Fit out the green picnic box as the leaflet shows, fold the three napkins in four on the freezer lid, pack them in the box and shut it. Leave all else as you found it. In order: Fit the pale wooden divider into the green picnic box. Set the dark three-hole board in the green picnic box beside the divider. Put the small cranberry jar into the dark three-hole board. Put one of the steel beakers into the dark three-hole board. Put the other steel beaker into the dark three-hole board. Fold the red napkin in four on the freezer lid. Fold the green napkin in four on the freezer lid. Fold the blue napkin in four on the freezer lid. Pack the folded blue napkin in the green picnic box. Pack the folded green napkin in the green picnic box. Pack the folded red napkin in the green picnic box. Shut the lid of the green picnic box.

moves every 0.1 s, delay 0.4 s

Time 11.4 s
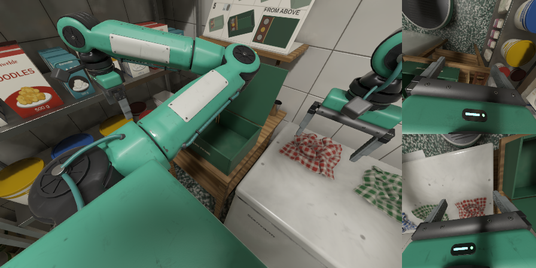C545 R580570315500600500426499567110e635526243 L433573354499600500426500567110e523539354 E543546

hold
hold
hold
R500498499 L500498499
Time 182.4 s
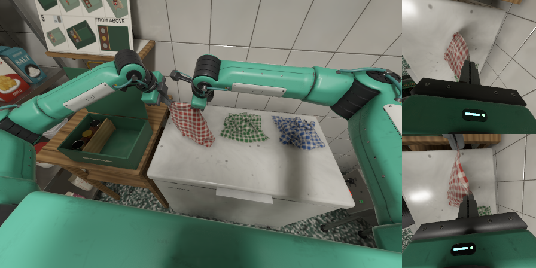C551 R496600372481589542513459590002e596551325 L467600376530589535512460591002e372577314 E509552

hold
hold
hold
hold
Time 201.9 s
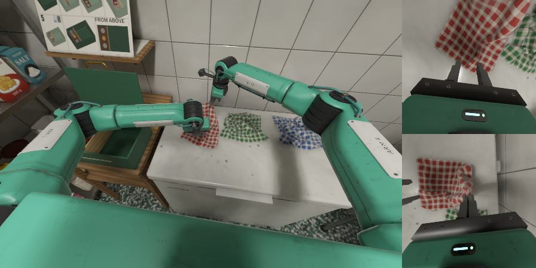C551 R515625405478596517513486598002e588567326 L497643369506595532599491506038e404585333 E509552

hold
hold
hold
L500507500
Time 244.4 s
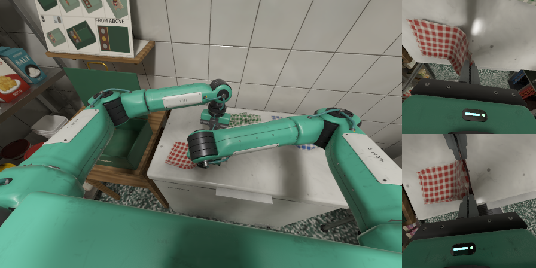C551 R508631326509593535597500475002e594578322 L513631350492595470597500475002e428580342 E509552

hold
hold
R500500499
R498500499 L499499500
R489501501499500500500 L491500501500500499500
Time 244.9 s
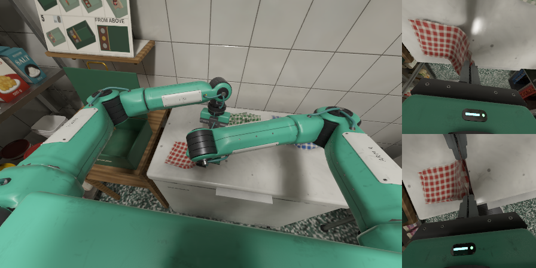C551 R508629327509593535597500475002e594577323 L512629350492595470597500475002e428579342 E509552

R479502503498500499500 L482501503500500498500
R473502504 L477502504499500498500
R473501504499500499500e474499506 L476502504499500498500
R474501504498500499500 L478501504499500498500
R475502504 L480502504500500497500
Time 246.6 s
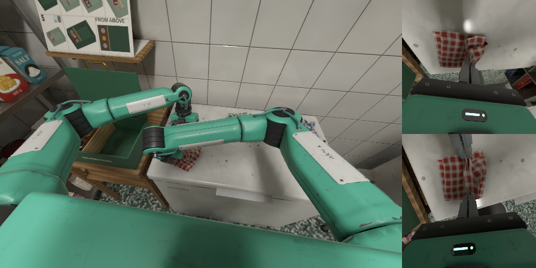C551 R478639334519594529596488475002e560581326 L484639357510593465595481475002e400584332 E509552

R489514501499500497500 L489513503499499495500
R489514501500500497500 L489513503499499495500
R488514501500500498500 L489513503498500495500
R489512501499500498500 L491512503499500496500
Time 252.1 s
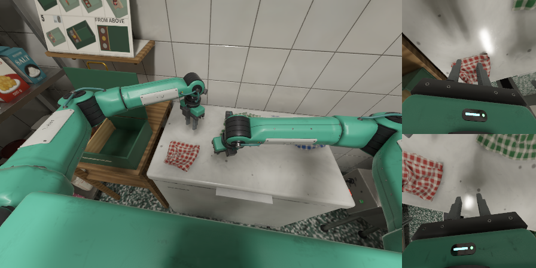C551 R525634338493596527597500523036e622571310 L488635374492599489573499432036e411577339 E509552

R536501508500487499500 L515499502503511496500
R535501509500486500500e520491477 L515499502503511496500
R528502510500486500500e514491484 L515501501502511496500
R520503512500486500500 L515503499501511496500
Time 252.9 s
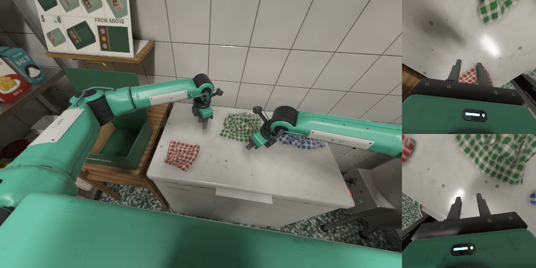C551 R559636348482596521577500563036e646564289 L503636377501600500543499410036e417578341 E509552

R516503512501485500500 L515504499501511495500
R517503512500485499500 L515505499501511495500
R516503512500486499500 L514505499501511496500
R516503512500486500500 L514504499501511495500
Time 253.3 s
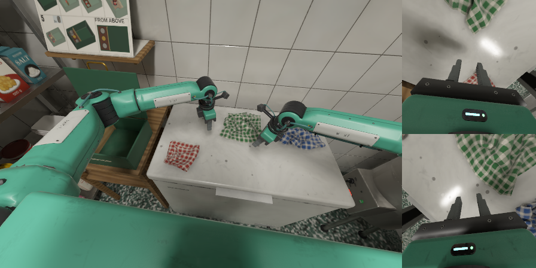C551 R565638353478596517563501578036e648563286 L509638377507600500529498404036e420580341 E509552

R516503512500485500500 L514504498500512495500
R516503511501485500500 L514505499500511495500
R516503511501486500500 L515504499501511495500
R516503511500487500500 L514504499501510496500
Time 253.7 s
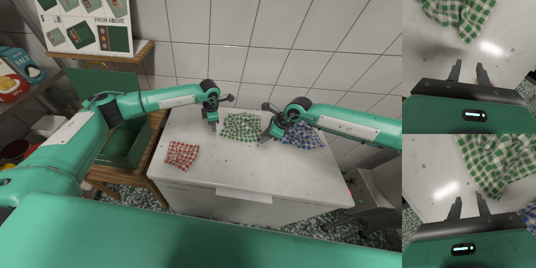C551 R574639360475596511542500591036e648564286 L516641378515599500510498401036e423582341 E509552

R509501506500492500500 L507502499501506498500
R502499501
L498499498500500499500
R498498499500500499500
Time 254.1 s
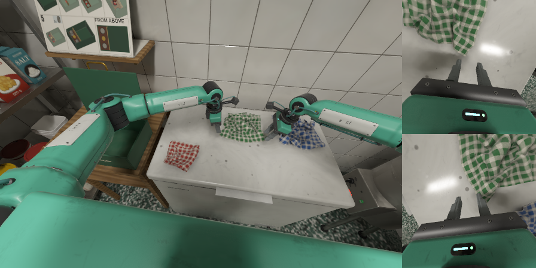C551 R581641365472596506521500598036e647565287 L523643378522597497492499400036e427584341 E509552

L499499499
hold
hold
R498499499
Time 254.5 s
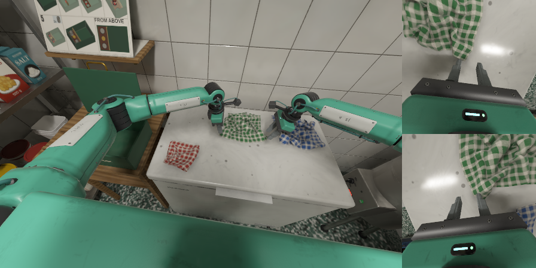C551 R584642367472596504514500599036e646566287 L525644377524597497487500401036e428585341 E509552

L498498500
L497499500
R498499500
hold
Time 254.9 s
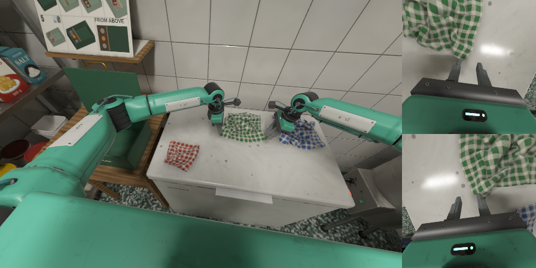C551 R584642367472596503513500599036e646566288 L525644377524597497487500401036e428585340 E509552

R499498499
R500501500500496499500 L500501499500502501500
R502505502501490498500 L501504500501505502500
R503509504501486498500e492502510 L502506501501507502500
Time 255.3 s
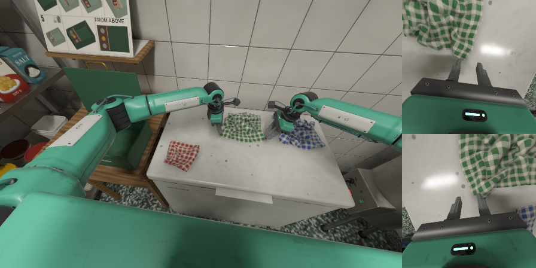C551 R584642367473596503513500599036e646566288 L525644378524597497487500401036e428585340 E509552

R504510504500484497500 L502507501501507502500
R503509504500484497500 L502508501501507502500
R503509504501484497500 L502508500501507503500
R503509504501484497500 L502507500501507503500
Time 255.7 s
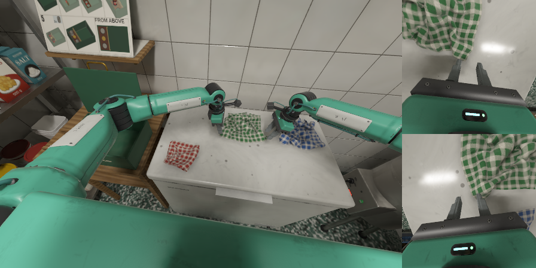C551 R584644368474597501503499600036e645566289 L526645378522597496482500402036e429585341 E509552

R503510504500485497500 L502507501501507502500
R503510504500485497500 L501507501501507502500
R503509504501484497500 L501507501501507503500
R503511503501488498500 L501510501501506502500
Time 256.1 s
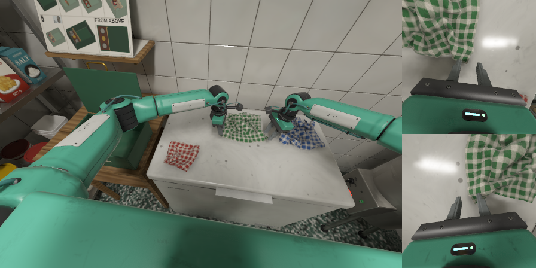C551 R586649370478598496478499598036e641568293 L527649379518598495471500404036e434586341 E509552

R501515501500495499500 L501516499
R499514499 L499517499
R499509499 L499510499
R499504499 L500504499
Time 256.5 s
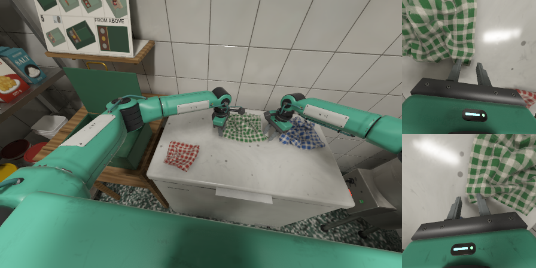C551 R588653372483598492458500591036e637570297 L528653379514599494462500407036e438586341 E509552

R499502499 L500502499
R499502499 L499502499
hold
hold
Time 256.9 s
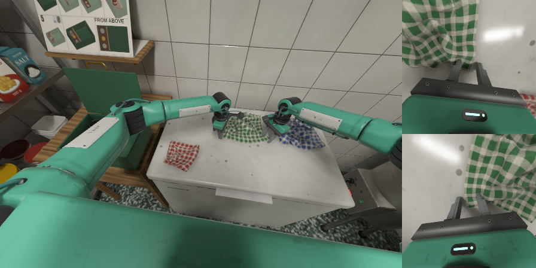C551 R588659373484598491454500589036e635573298 L528659380513599494460500409036e440588340 E509552

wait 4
R499501499
hold
hold
R499501498500500500497 L499499499500500500497
hold
R499501498500500500497 L499499499500500500497
hold
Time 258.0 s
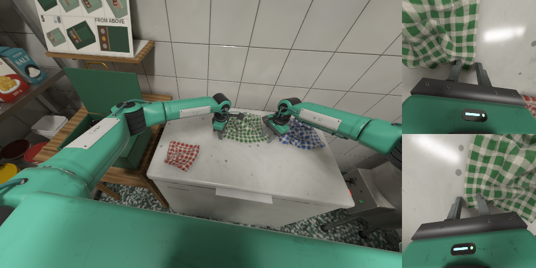C551 R588659373484598492454500589036e635573299 L528660380513599495460500408036e441589340 E509552

R500501498499500499497 L499499499500500500497
hold
R499501498500500500497 L499499500500500500497
R499501498500500500500
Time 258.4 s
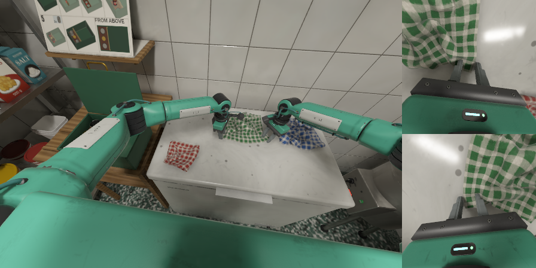C551 R588659373484598493454499589030e635573298 L528660380513599494460500408030e441589340 E509552

R500501498499500500497 L500499499500500500497
hold
R499501498500500499497 L499499499500500500497
hold
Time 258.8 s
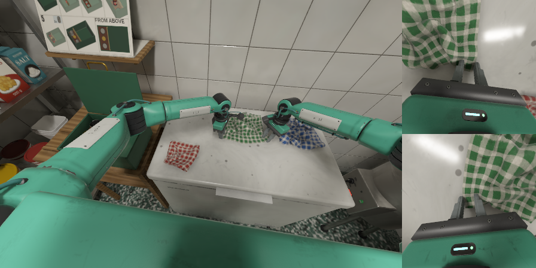C551 R588659373484598493454499589024e635573298 L528660380513599494460500408024e441589340 E509552

R500501498499500500497 L499499499500500500497
hold
R499501499500500500497 L499499499500500500497
hold
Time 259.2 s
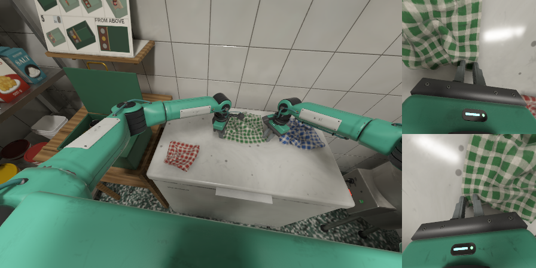C551 R588659373484598492454500589018e635573298 L528660380513599494460500409018e441589340 E509552

R499501498500500500497 L499499499500500500497
hold
R500501498499500499497 L499499500500500499497
hold
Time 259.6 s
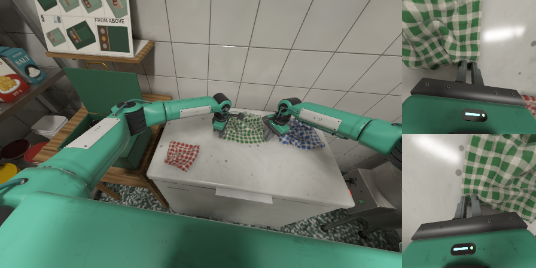C551 R588659373484598492454500589012e635573299 L528660380513599494460500409012e441589340 E509552

R499501498500500500500
hold
hold
hold
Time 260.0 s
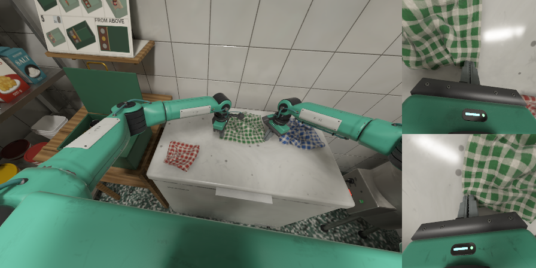C551 R588659373484598492454500589002e635573299 L528660380513599494460500409000e441589340 E509552

L499495499
L499491499
L499493499
hold
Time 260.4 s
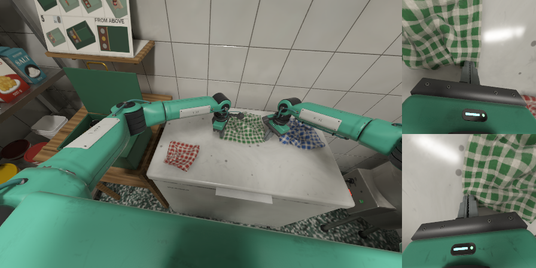C551 R588659373484598492454500589002e635573298 L528660380513599494460500409000e441589340 E509552

hold
L499498499501500500527
L498497498
L498497497
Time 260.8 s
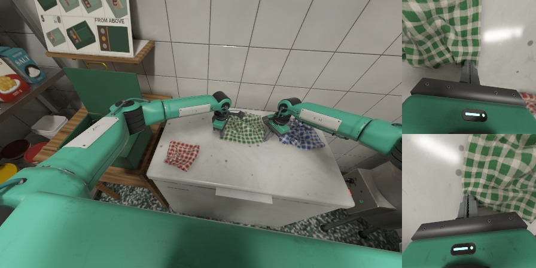C551 R588659373484598492454500589002e635573298 L528658380513599494460500409000e440588341 E509552

L498497497
hold
hold
hold
L501503501
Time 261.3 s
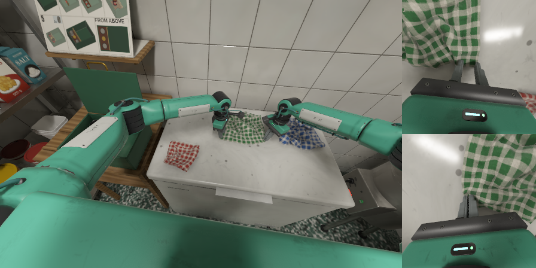C551 R588659373484598492454500589002e635573298 L528657379513599495460501409027e439588341 E509552

L502506502
L501506501
L500504500
L499503499
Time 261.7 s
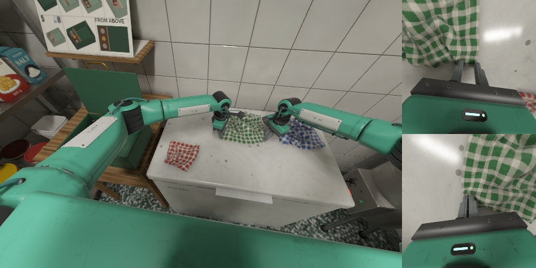C551 R588659373484598492454500589002e635573298 L528657379513599495460501409027e439588341 E509552

L499503499
L499502499
hold
hold
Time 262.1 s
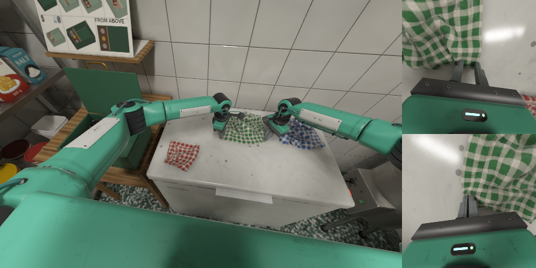C551 R588659373484598492454500589002e635573298 L529660380513599495460501409027e441589340 E509552

L499501499499500500497
hold
L499501499500500500497
hold
L498501498500500500497
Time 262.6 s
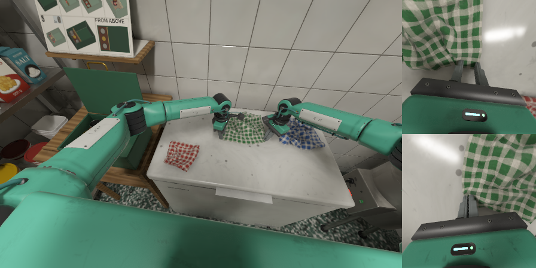C551 R588660373484598492454500589002e635573299 L529660380513599495460501409027e441589340 E509552

hold
L499501499499500500497
L499501499
L499501498500500501497
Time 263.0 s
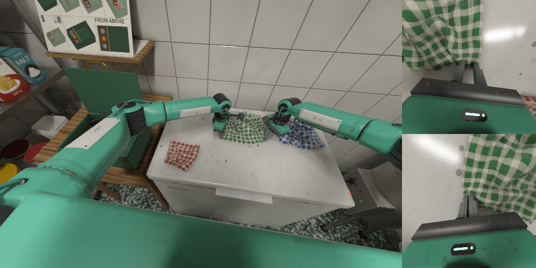C551 R588659373484598492454500589002e635573299 L529660380513599495460501409018e441589340 E509552

hold
L499501499500500500497
hold
L498501499499500500497
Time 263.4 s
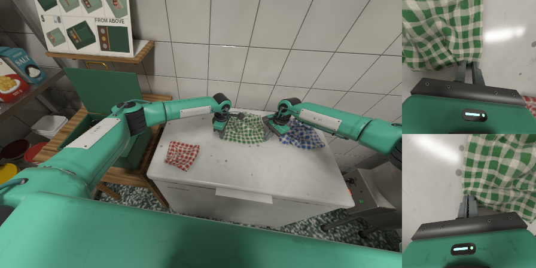C551 R588659373484598492454500589002e635573299 L529660380513599494460500409015e441589340 E509552

hold
L498501498500500500497
hold
L499501499
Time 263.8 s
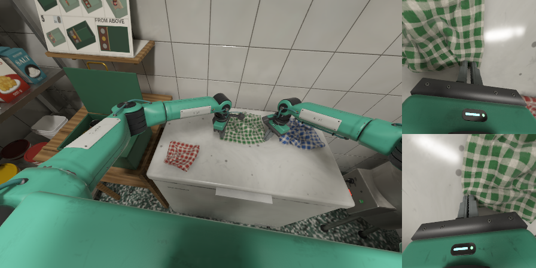C551 R588659373484598492454500589002e635573299 L529660380513599495459501409009e441589340 E509552

L499501499
hold
hold
L498495499
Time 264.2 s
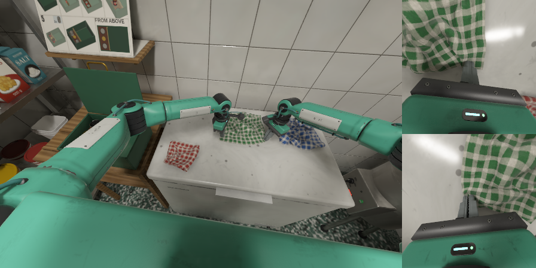C551 R588659373484598492454500589002e635573299 L529660380513599495459500409000e441589340 E509552

L498491499
L499492499
hold
hold
hold
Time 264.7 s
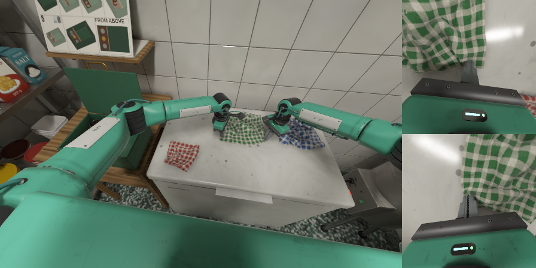C551 R588659373484598492454500589002e635573299 L529660380513599495459500409000e441589340 E509552

L497496494500500500536
L494494488
L492494486
L492494487
L496496491
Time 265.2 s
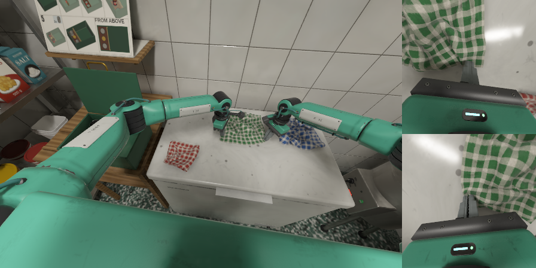C551 R588659373484598492454500589002e635573298 L529658380513599494459500409000e440588341 E509552

L498498497
hold
hold
L501503498501495500500
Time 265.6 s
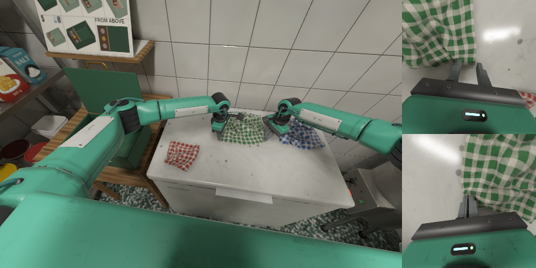C551 R588659373484598492454500589002e635573298 L527656375513599495459500409036e435587341 E509552

L503506497502490501500
L504508496502488502500
L504508496502489501500
L502506497502493501500
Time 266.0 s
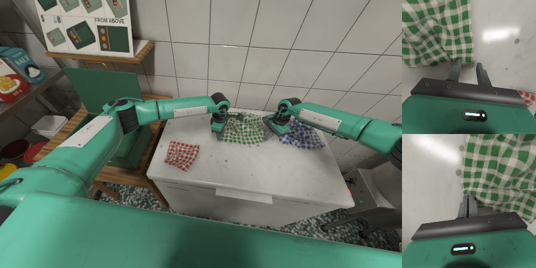C551 R588659373484598492454500589002e635573298 L526655374513599494459500409036e435587341 E509552

L500504499501498500500
L499503499
L499503499
L499502499
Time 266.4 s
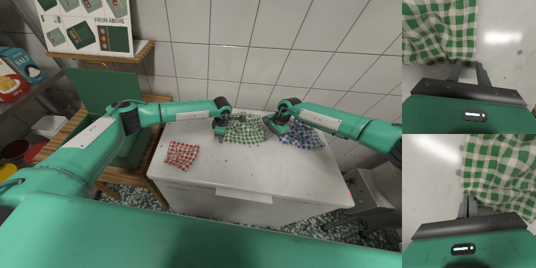C551 R588659373484598492454500589002e635573298 L528658373511599498473502404036e437589340 E509552

hold
hold
L499501499500500500497
hold
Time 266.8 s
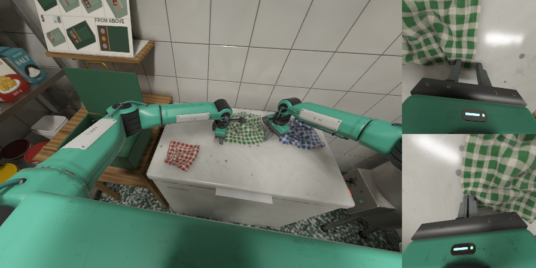C551 R588659373484598492454500589002e635573299 L528661373511599500477503403036e437590340 E509552

hold
L499501500500500500497
hold
L499501499500500500497
hold
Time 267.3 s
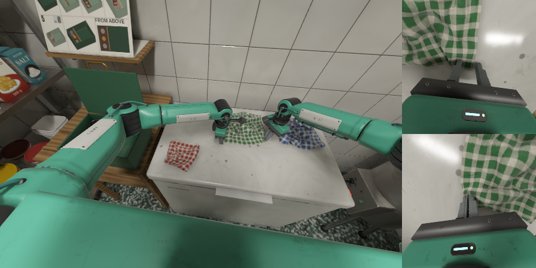C551 R588659373484598492454500589002e635573299 L528661373511599500477503403033e437590340 E509552

L499501499500500500497
hold
L499501499499500500497
hold
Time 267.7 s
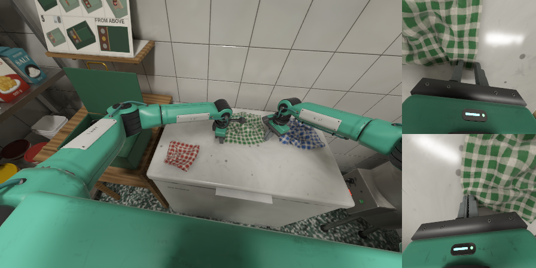C551 R588659373484598492454500589002e635573299 L528661373511599501477503403027e437590340 E509552

L499501499500500500497
hold
L498501499500500500497
hold
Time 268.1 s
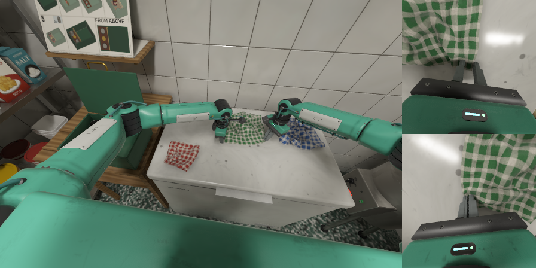C551 R588659373484598492454500589002e635573299 L528661373511599500477503403021e437590340 E509552

L499501499499500500497
hold
L499501499500500500497
hold
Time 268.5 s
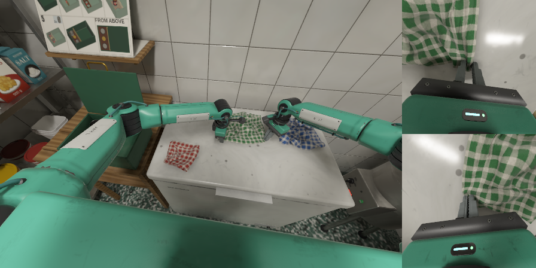C551 R588659373484598492454500589002e635573299 L528661373511599501477503403016e437590340 E509552

L499501498500500500497
hold
L498501499500500500497
hold
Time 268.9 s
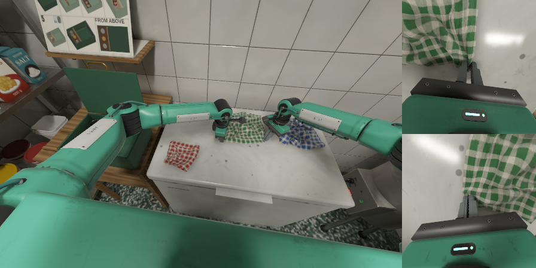C551 R588659373484598492454500589002e635573299 L528661373511599500477503403010e437590340 E509552

hold
hold
hold
R499492498500506500497 L497492500499500500505
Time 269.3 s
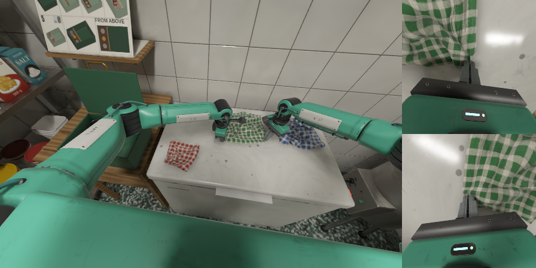C551 R588659373484598492454500589002e635573299 L528661373511599501477503403002e437590340 E509552

R499484496500513500500 L495483500498499500500
R498480496500515500500 L495477500498498499500
R498478495500515500505 L495476500498498499500
R497472493502514500500e510484492 L494470499501498499500
R497465491504513500500 L493465498504498499500
R497462489505512500500 L492462498505497499500
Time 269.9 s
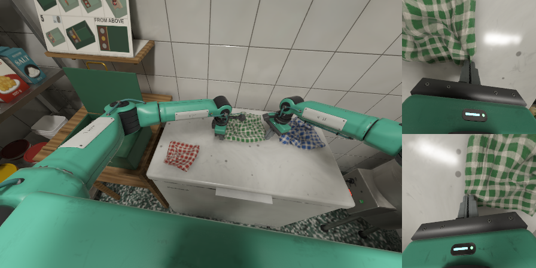C551 R588655372483598494465500594002e637571297 L527656372512599499478501402002e436588340 E509552

R497462489506512500500 L493461498505497498500
R497462490506512500500 L493462498506498498500
R497462490505512500500 L492463498506498499500
R497462490505512500500 L492462499505498499500
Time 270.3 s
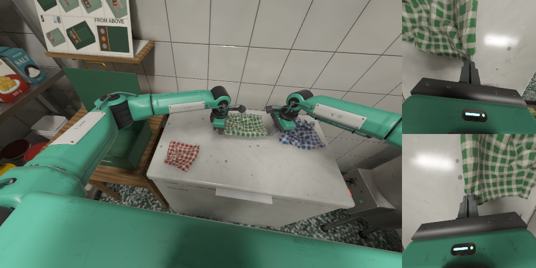C551 R587643369483598502486495599002e643565292 L525642373513599502481505402002e431583342 E509552

R498463489505512500500 L492463497505498498500
R498467485505507500500 L492467489505499499500
R497472480504502499500e508488485 L492472482504500500500e496493500
R498474477503501499500 L493475478503500500500e493490500
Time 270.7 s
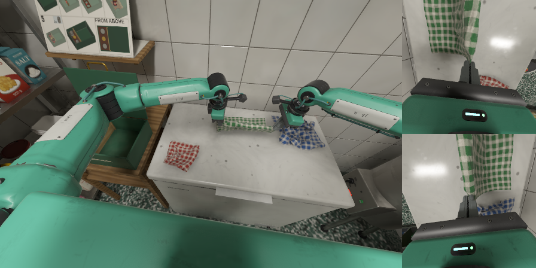C551 R586626365484598514504486599002e649558284 L522625372515598512485514402002e425575343 E509552

R498475477503500499500 L492475477503499500500
R498475477503500498500 L492475477504499500500
R498474477503500498500 L492475478504500500500
R498474477503500498500 L491475478504500500500
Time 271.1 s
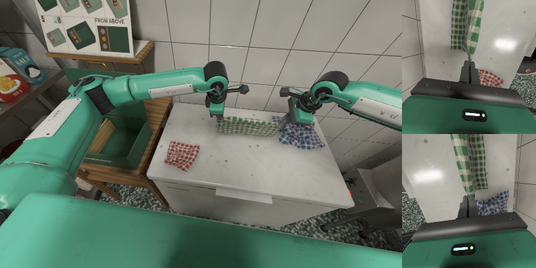C551 R585612358485596523513479597002e654553276 L520612367517597518487521403002e421569343 E509552

R499475477503500498500 L492475478503500500500
R499475477503500498500 L492474478503500500500
R499474477503500498500 L491475478504499501500
R499474477503501498500 L491475478504499501500
